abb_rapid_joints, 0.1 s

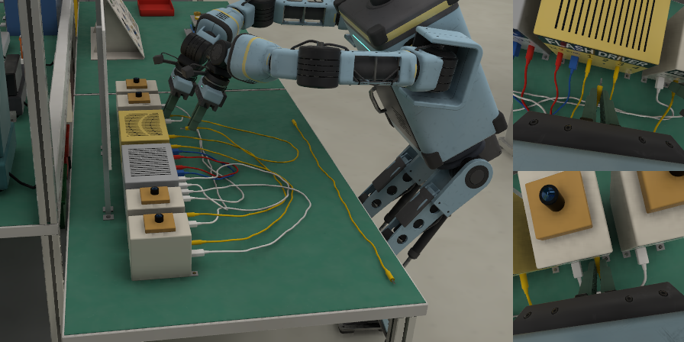R joints 123 15 -105 66 -102 64 -123, 702 -101 50, 41 0 -91, -1 -100 0, 8. L joints 128 19 -105 83 -105 69 -111, 648 79 88, 43 1 -90, 1 -100 -1, 8. Torso joints 360. Base. Camera 871 1877 868, -20 -87 -45, -98 20 5
T_ROB_R: MoveAbsJ [123.0,15.2,-104.9,66.1,-102.3,63.5,-123.1], vmax, fine, tool0;
T_ROB_R: g_MoveTo 7.9;
T_ROB_L: MoveAbsJ [128.5,18.7,-104.8,82.9,-104.8,69.0,-110.7], vmax, fine, tool0;
T_ROB_L: g_MoveTo 8.1;
Set_torso [359.8];
Set_base [0.0,0.0,0.0];

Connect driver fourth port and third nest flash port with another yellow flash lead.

T_ROB_R: MoveAbsJ [122.7,14.8,-104.9,64.7,-102.9,62.4,-123.7], vmax, fine, tool0;
T_ROB_R: g_MoveTo 0.0;
T_ROB_L: MoveAbsJ [128.3,18.5,-104.8,82.2,-104.7,68.8,-111.2], vmax, fine, tool0;
T_ROB_L: g_MoveTo 0.0;
